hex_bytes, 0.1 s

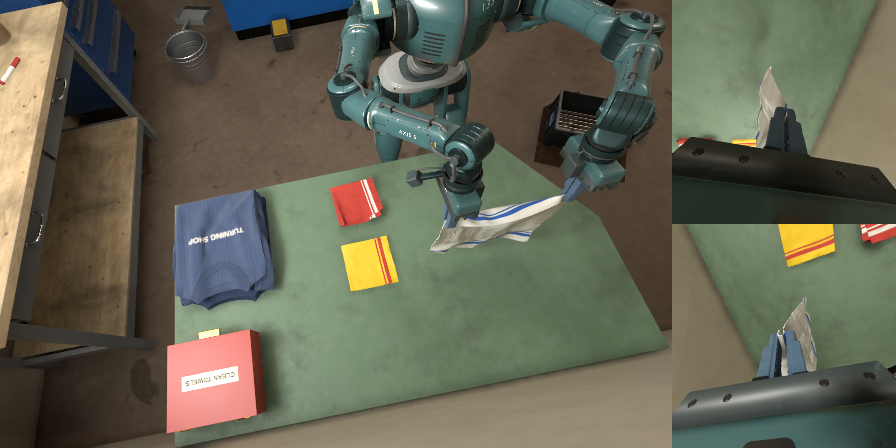R 189 696 292, 4 98 -22, -15 22 96, 9. L 446 693 341, 4 98 -21, 15 -22 -96, 2. Base. Camera 1843, -7 92 38, 100 8 0

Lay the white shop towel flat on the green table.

80C7B48A78317FA802F2080884C8AC7C18027FDFFF800800800
